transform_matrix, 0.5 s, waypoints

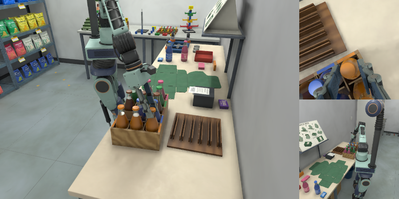R 219 -674 180, 32 -20 -93, -50 -86 1, 37. Base. Camera 142 -1376 655, 9 85 -52, 99 -10 0
matrix: 0.803 -0.503 0.319 0.219 -0.464 -0.864 -0.196 -0.674 0.374 0.009 -0.927 0.180; gripper: 0.037
base: 0.000 0.000 0.000

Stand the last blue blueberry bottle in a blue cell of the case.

matrix: 0.809 -0.497 0.313 0.232 -0.460 -0.868 -0.186 -0.627 0.365 0.006 -0.931 0.229; gripper: 0.045
